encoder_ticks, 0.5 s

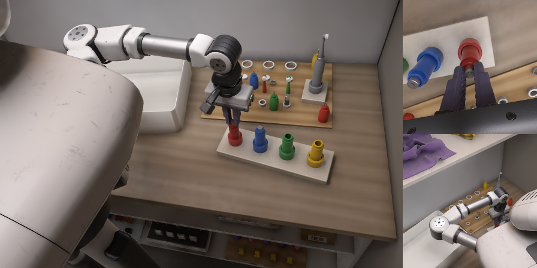R joints -44 93 85 133 85 91 91, 564 -139 119, 1 -1 -100, 0 100 -1, 13. Torso joints 628. Base. Camera 52 -391 800, 51 36 -78, 40 -90 -16
1551,3105,3017,3560,3013,3084,3079,13,628,0,0,2048

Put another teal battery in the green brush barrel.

1550,3116,2996,3553,2992,3093,3085,30,628,0,0,2048
